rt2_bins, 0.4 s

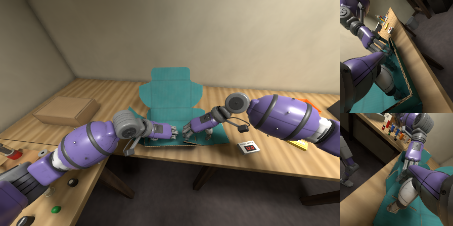R 428 -120 35, 0 1 -100, -3 100 1, 75, tips 15 2 124, 21 91 126, 4 92 125, -12 92 122. L 443 28 17, 37 0 -93, -7 100 -3, 76, tips 13 0 124, 20 -91 126, 4 -90 125, -13 -93 122. Base. Head 0 46. Camera 161 0 476, 69 0 -72, 0 -100 0

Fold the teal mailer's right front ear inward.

0 130 125 128 129 128 128 54 128 128 128 128 129 128 128 128 128 128 128 128 128 128 128 128 128 128 95 128 125 128 128 129 128 128 129 128 128 128 128 128 128 128 128 128
